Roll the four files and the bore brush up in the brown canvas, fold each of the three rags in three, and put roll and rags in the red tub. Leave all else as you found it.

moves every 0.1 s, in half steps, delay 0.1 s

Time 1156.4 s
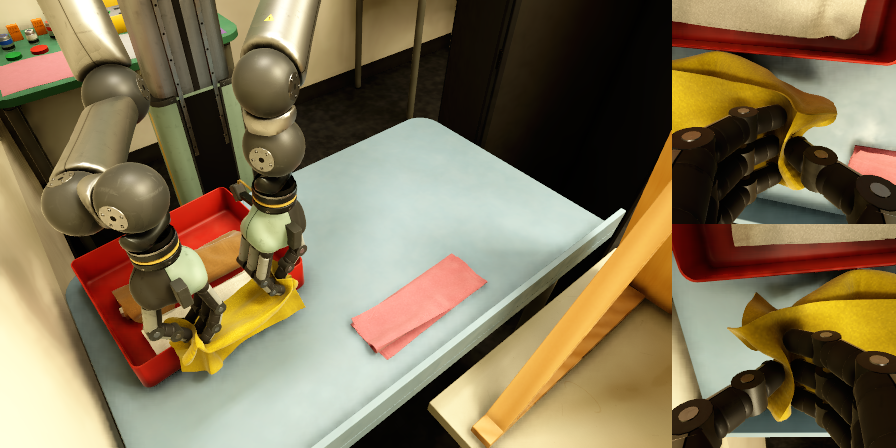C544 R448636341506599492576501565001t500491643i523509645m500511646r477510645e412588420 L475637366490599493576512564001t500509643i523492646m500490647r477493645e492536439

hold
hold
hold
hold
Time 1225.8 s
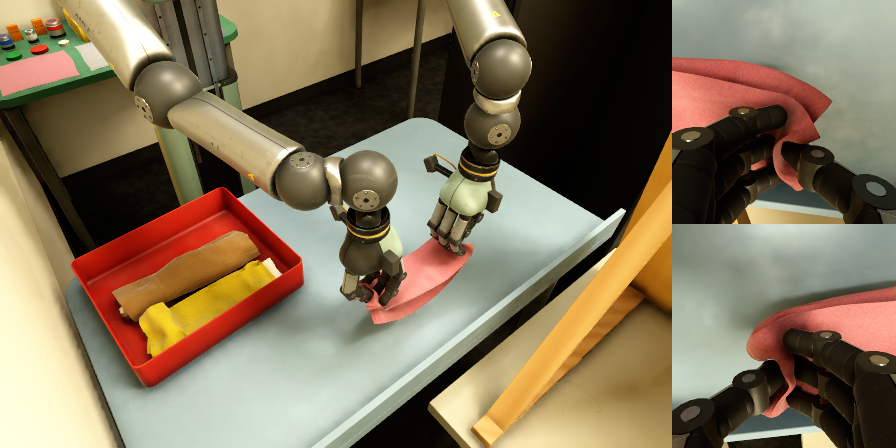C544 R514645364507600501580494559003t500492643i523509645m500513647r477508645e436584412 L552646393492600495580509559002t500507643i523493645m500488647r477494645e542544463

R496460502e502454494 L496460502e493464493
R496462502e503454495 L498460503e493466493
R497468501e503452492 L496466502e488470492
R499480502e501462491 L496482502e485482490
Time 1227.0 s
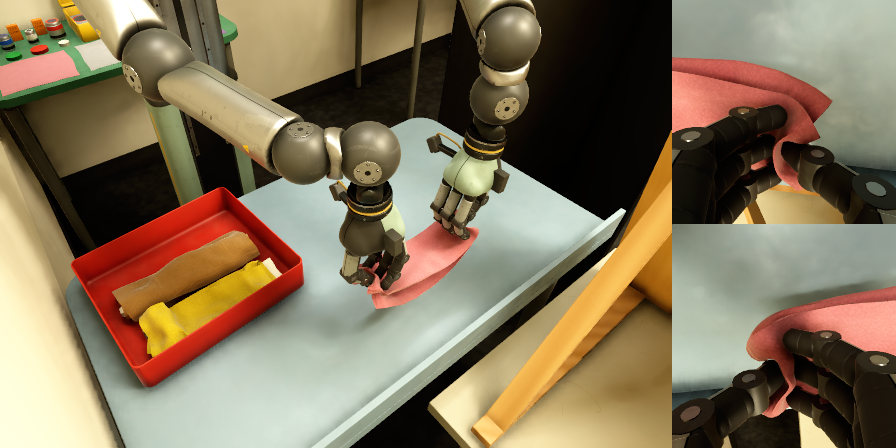C544 R514636364506600501580494559003t500492643i523509645m500513647r477508645e436572412 L552637393492600495580509559002t500507643i523493645m500488647r477494645e542532462

R471498497 L469496499
R460498495497500501500 L461496498
R451496494497500501500 L450498496501500498500
R445496492497500501500 L442498493
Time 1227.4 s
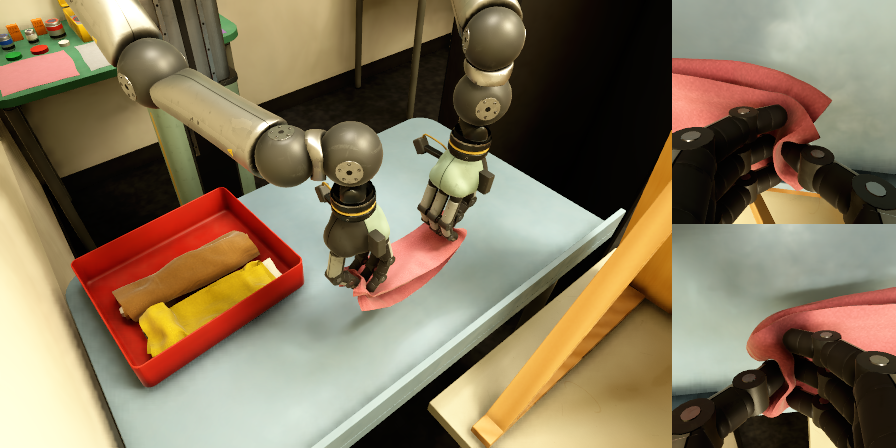C544 R507636363506600499581496559003t500492643i523509645m500513647r477508645e432576414 L545636392494600494580508559002t500507643i523493645m500488647r477494645e542533463

R441496492497500501500 L439496491
R438496492494500501500 L439496491501500498500
R441498492 L440496493
R442498493 L441498495
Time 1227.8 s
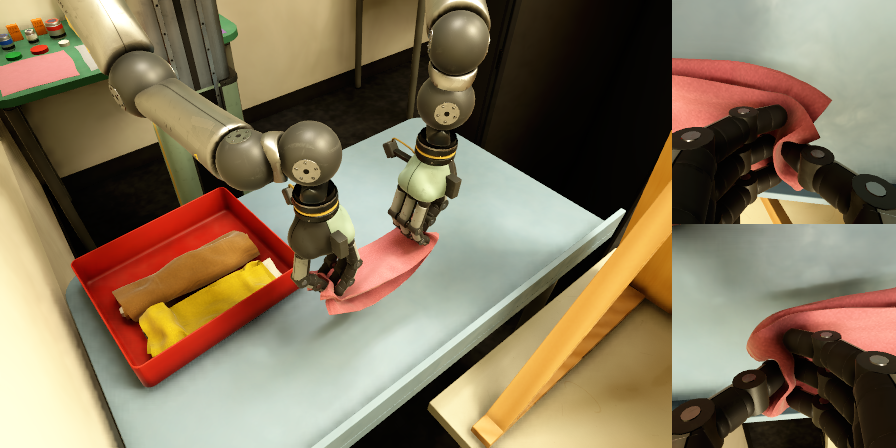C544 R494635361506600495581498559003t500492643i523509645m500513647r477508645e425583418 L532636390495600495580507559002t500507643i523493645m500488647r477494645e539533461

R447498493499498502500 L446498495
R448498495 L445498497
R447498493497500501500 L446498495501500498500
R444498494 L444498494501498498500
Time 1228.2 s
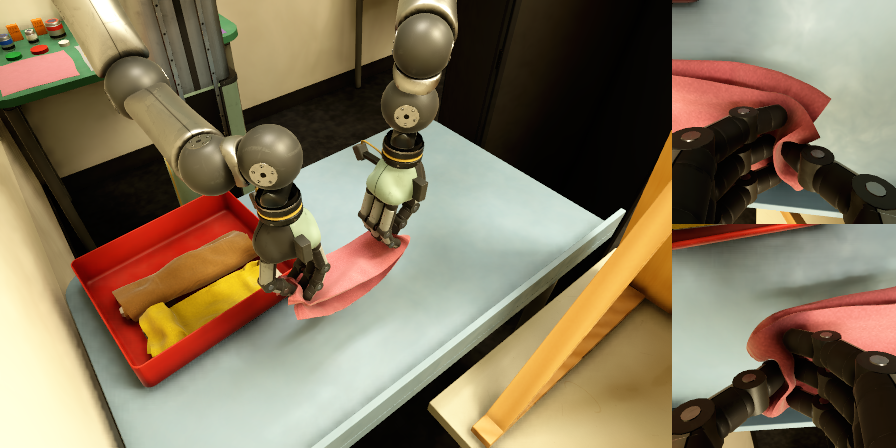C544 R483635359506600495580499560003t500492643i523509645m500513647r477508645e420587423 L520636388495600496580507559002t500507643i523493645m500488647r477494645e536535458

R441498495499498502500 L441498495
R444498494 L440498496
R443500496 L440500496500498500500
R443498496 L442500497
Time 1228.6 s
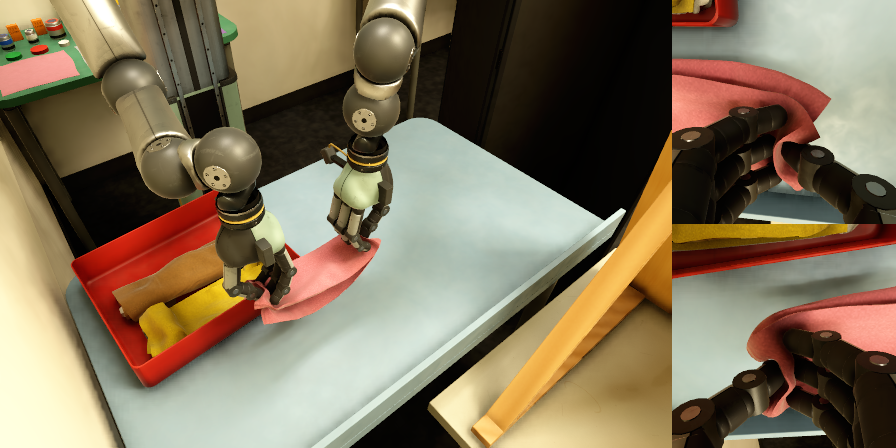C544 R472635358505600494580499560003t500492643i523509645m500513647r477508645e416590428 L509636387496600496580506560002t500507643i523493645m500488647r477494645e531536455

R443498496497498501500 L442500497501498498500e465500477
R443498496 L442498497
R442500497 L443498498
R444500501500498500500 L444500501500498500500
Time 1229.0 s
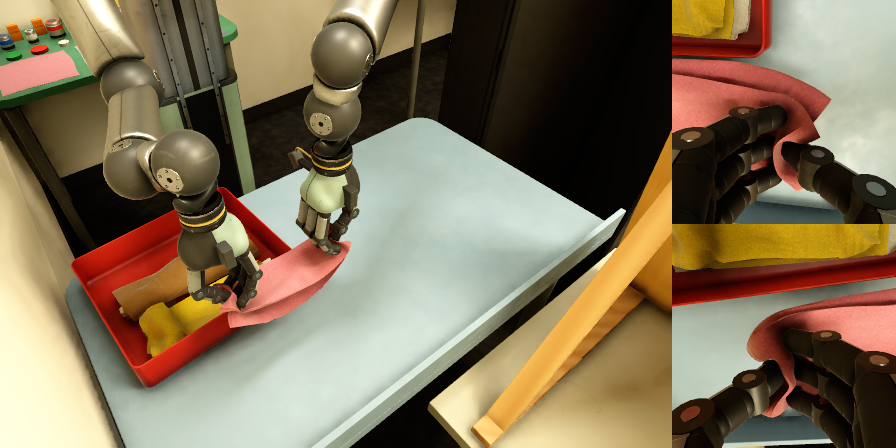C544 R459636356506600493579500561003t500492643i523509645m500513647r477508645e413592432 L497636385497600496579505561002t500507643i523493645m500488647r477494645e525537451

R448498502 L446498502
R450498503499498502500 L449498505
R451500506 L450500507
R450500507 L448502509500498500500
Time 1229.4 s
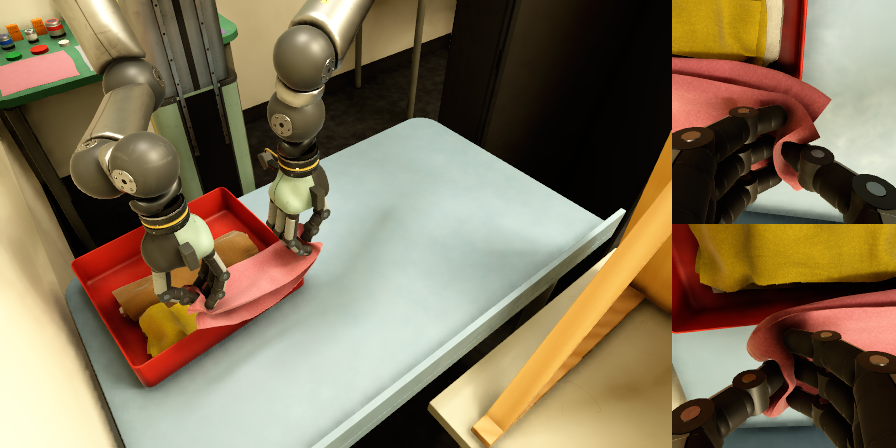C544 R446636356505600492578500562003t500492643i523509645m500513647r477508645e412593437 L484637385497600497578505562002t500507643i523493645m500488647r477494645e519538448

R448502509502498501500e486506517 L447502511
R447504511e481508518 L446504512
R449504512e479508517 L448506513500498500500
R456506512501500503500e477508516 L453506512
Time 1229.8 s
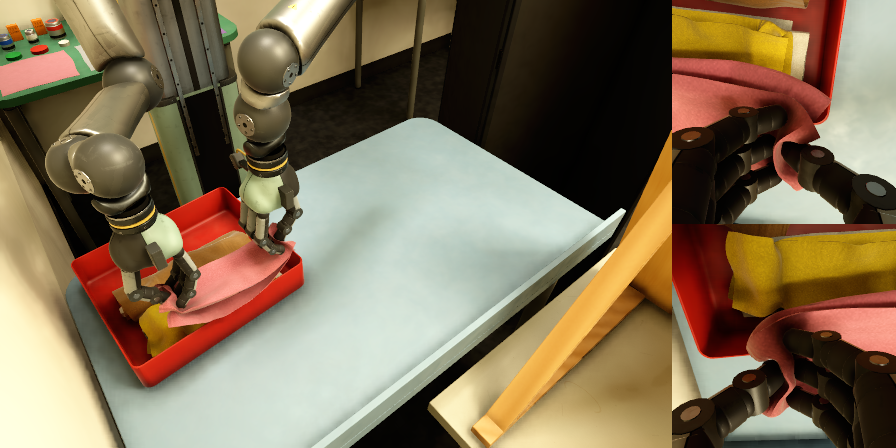C544 R435637357505600493578500563003t500492643i523509645m500513647r477508645e410595441 L472638387497600497578505563002t500507643i523493645m500488647r477494645e514540446

R463506512501498503500e478508512 L462508513
R472508510e483504508 L472508513
R481512511502500501500e487502506 L481512511
R486516510503500502500 L486516510
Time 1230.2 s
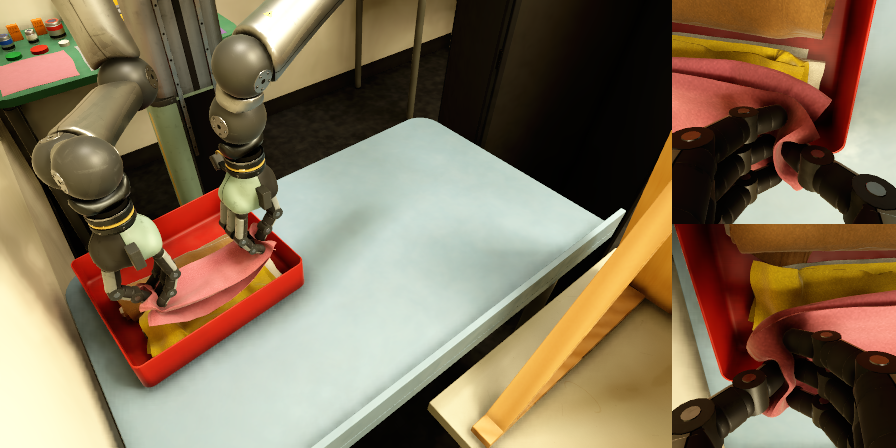C544 R428639359504600494577501564003t500492643i523509645m500513647r477508645e406596445 L465640389497600497577504563002t500507643i523493645m500488647r477494645e509542445

R490520508 L489520509
R491520506503500502500 L491520506
R491516506 L494518506
R494512506 L496512507
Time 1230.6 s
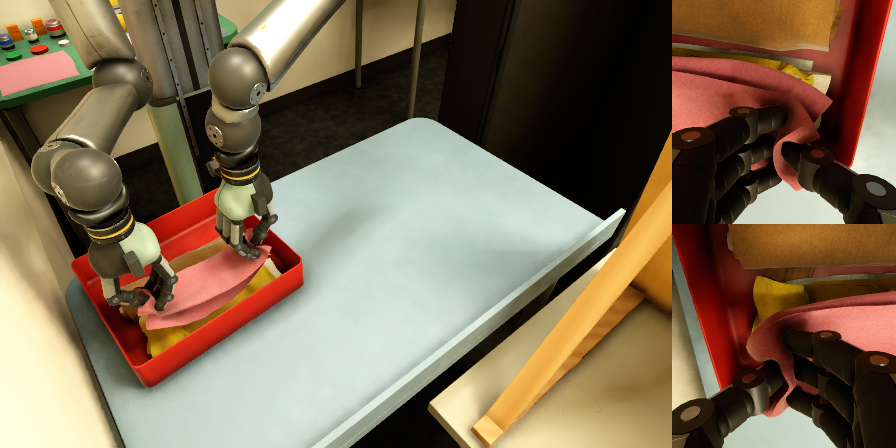C544 R425643360503600496577500564003t500492643i523509645m500513647r477508645e403597446 L462644390497600497577504563002t500507643i523493645m500488647r477494645e507545445

L497506505
hold
hold
hold
hold
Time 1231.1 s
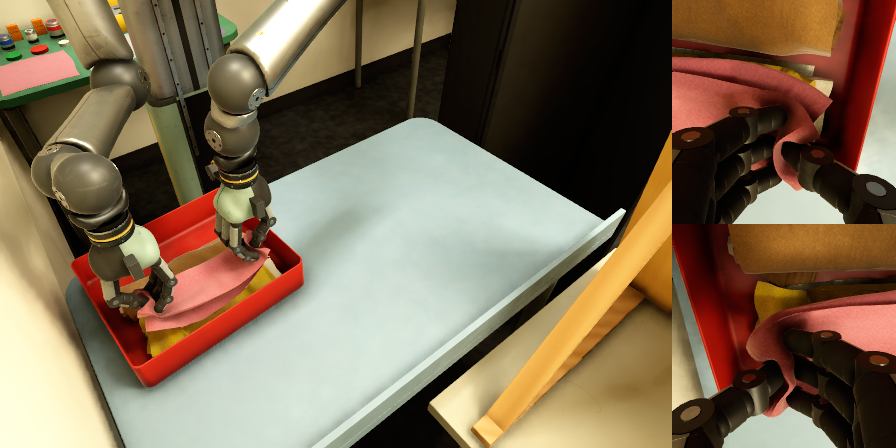C544 R424645361503600497577500564003t500492643i523509645m500513647r477507645e402597446 L461646391497600497577504563002t500507643i523493645m500488647r477494645e506546446

hold
R503498502 L505498503
hold
hold
hold
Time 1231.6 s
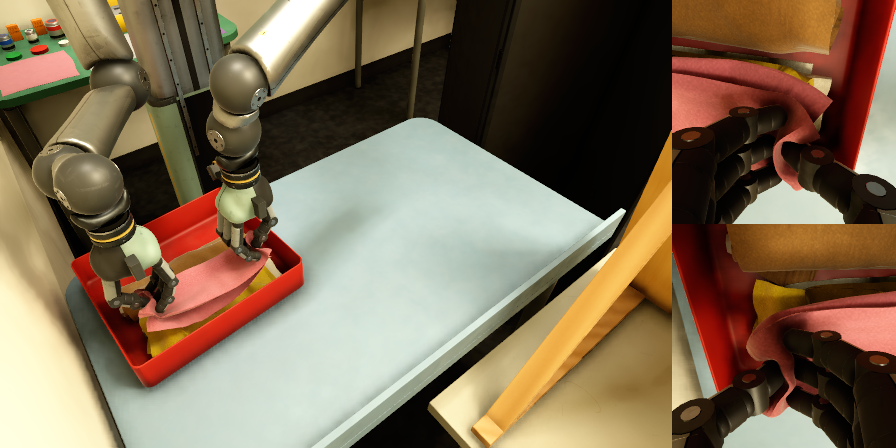C544 R425645361503600497577500564003t500492643i523509645m500513647r477507645e402597446 L462646391497600497577504563002t500507643i523493645m500488647r477494645e507546446

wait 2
R501504503501500503500 L501504503
R502510504 L503512502
R501518506499500502500 L503520502
R501524506498500503500 L502526504
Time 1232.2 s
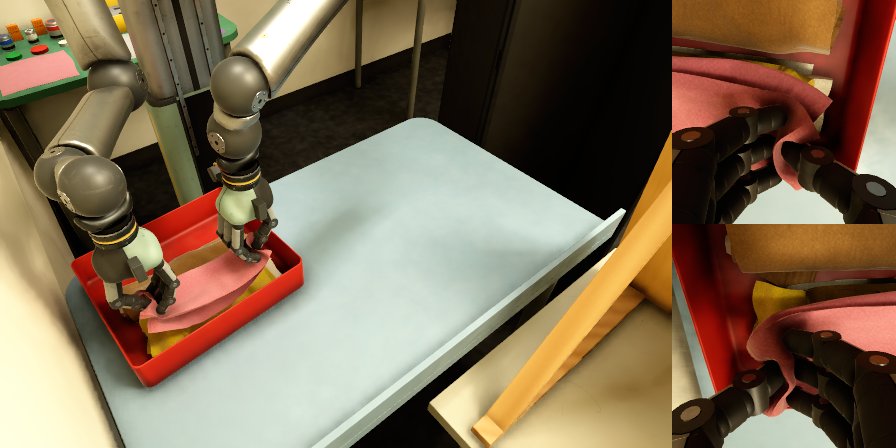C544 R425646361501600497577501564003t500492643i523509645m500513647r477507645e401597445 L462648391497600497577504563002t500507643i523493645m500488647r477494645e506547446

R501526503499500504500 L501528506
R501524503499500504500 L501528503
R503522502498500503500 L502524501
R502522504499500504500 L501522503
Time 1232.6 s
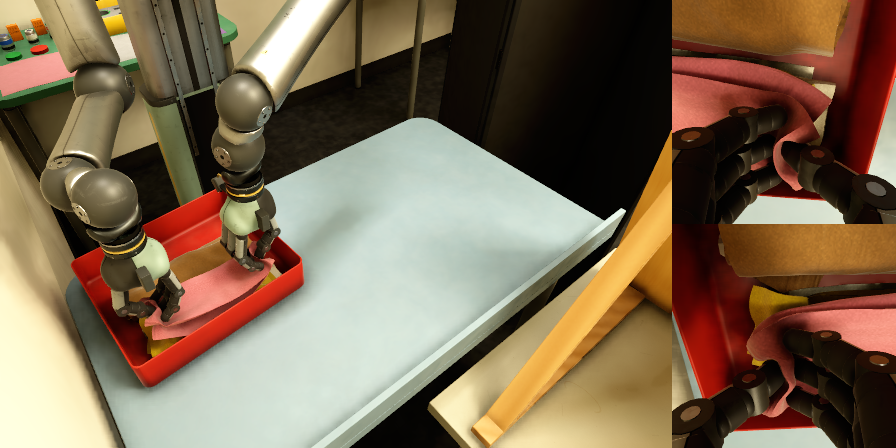C544 R425652361499600496577503564003t500492643i523509645m500513647r477507645e394598444 L462654391497600497577504563002t500507643i523493645m500488647r477494645e504550447

R501520503499500504500 L502520504
R501518503 L502520504
R499512502499500502500 L501514503
R501508503 L499508502
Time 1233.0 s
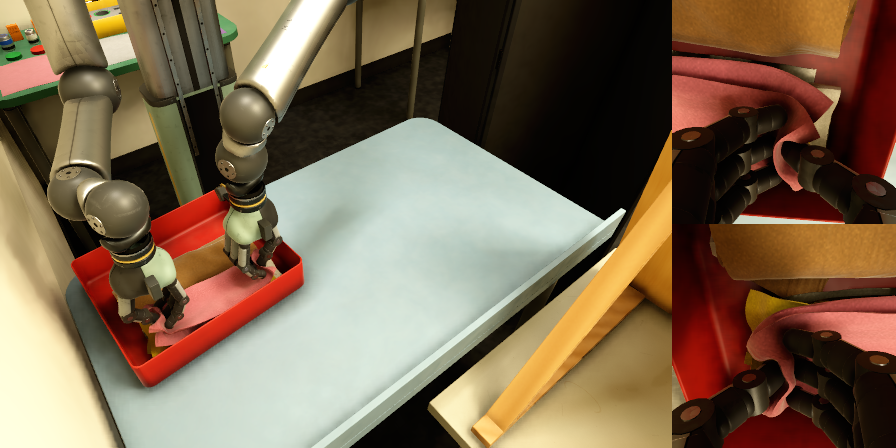C544 R425657361496600496577506563003t500492643i523509645m500513647r477507645e389598441 L462659391497600497577504563002t500507643i523493645m500488647r477494645e501552447

R501504503499500502500 L499504502
hold
hold
hold
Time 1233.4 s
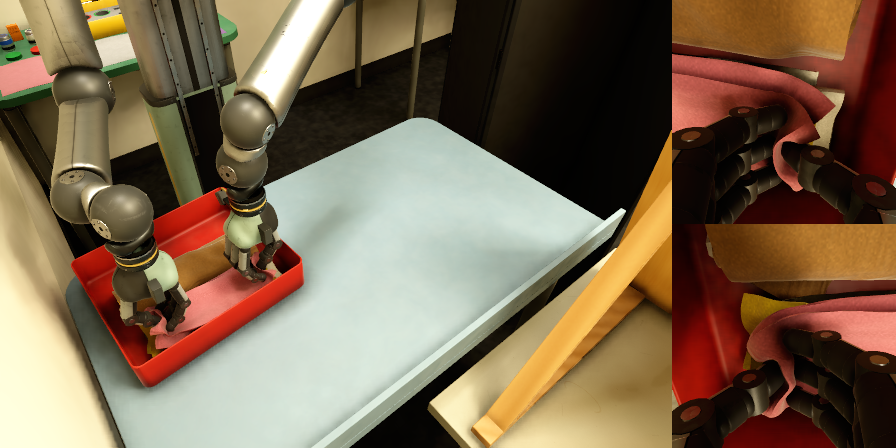C544 R425659361494600496577507563003t500492643i523509645m500513647r477507645e388598440 L462660391497600497577504563002t500507643i523493645m500488647r477494645e500553447

hold
Rt500502499i500499500 L502496504t500498499
R500496500499500502500t500499501i500501501m500497499r500502501 Lt500501500i500498501m500504499r500498501
R498496499t500494501i500504501m500500499r500505501 L502498504t500506501i500495501m500500499r500494501
R497496501498500503500i500503501 L502498504501500498500i500496501m500501499r500495501
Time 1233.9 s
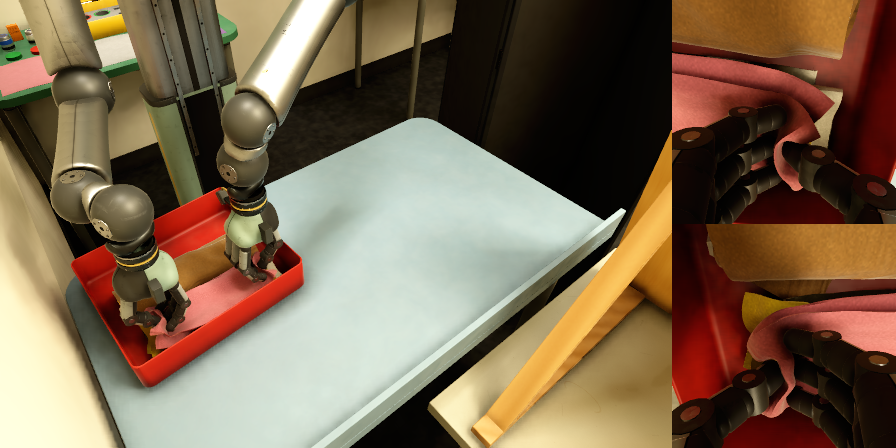C544 R425659361494600495577508563003t500492644i523509646m500513647r477508645e387598440 L463660391497600497577504563002t500508644i523492645m500488647r477493645e500553447

R497498501t500491501i500506501m500503500r500506501 L503498507t500508502i500494501m500496500r500493501
R497498501496500502500t500496500i500502500m500501500r500502500 L503496507501500498500t500503500i500498500m500498500r500498500
R497496501496500502500t500495500i500504500m500504500r500504500 L504496505t500505500i500496500m500496500r500496500
R497494501498500503500t500499500i500502500m500502500r500502500 L502494504501500498500t500502500i500499500m500499500r500499500
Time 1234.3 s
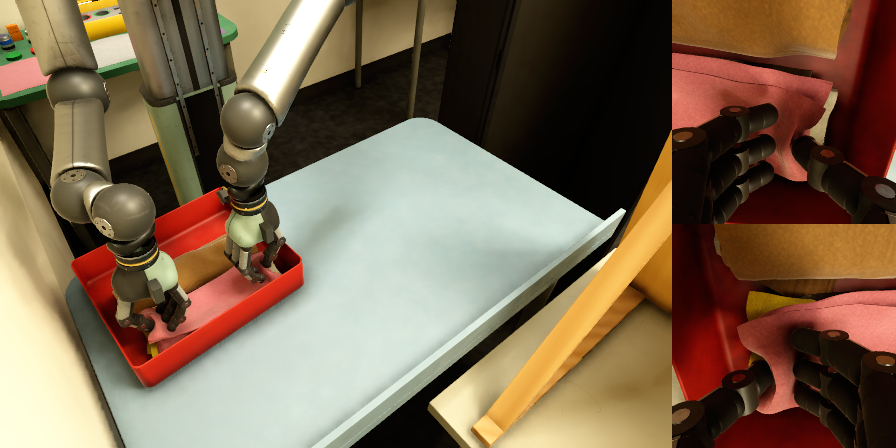C544 R425658360492599493577511563012t500484645i523514647m500514647r477513646e386598439 L463660391498600498577503563011t500515645i523487646m500487647r477487646e500553447

R497492501498500503500t500496500i500505500m500505500r500505500 L502492504502500497500t500505500i500496500m500496500r500495500
R497492501498500503500t500498500i500502500m500502500r500502500 L502490504502500497500t500502500i500498500m500498500r500498500
R499490502498500503500t500495500i500505500m500504500r500505500 L502490504502500497500t500505500i500495500m500495500r500495500
R499490502t500498500i500502500m500501500r500502500 L501490506t500502500i500498500m500498500r500498500
